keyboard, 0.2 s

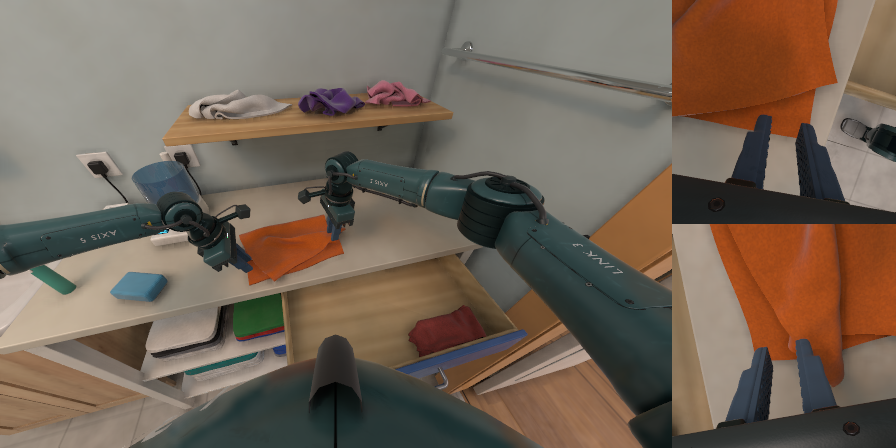R -9 456 454, -11 99 1, -41 -5 91, 21. L -230 463 352, 29 95 15, 34 4 -94, 22. Base. Head 0 43. Camera 1404, 0 68 73, 100 0 0

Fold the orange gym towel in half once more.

R> d7 f9 s6 k1 l1 L> d3 f7 k1 q2 l1
